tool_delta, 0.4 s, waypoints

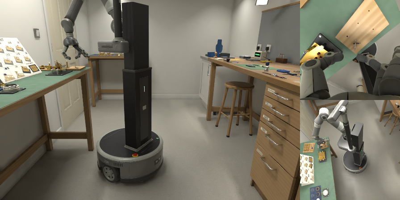R -645 152 1654, 2 100 2, 73 -3 68, 35, tips 0 -30 159, 30 125 157, 0 28 160, -30 125 157. Base. Camera 1130, 0 30 96, 100 0 0

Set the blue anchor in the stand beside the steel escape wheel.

R510528537499500500502t500499499i500500500m500501500r500500500 B500500500
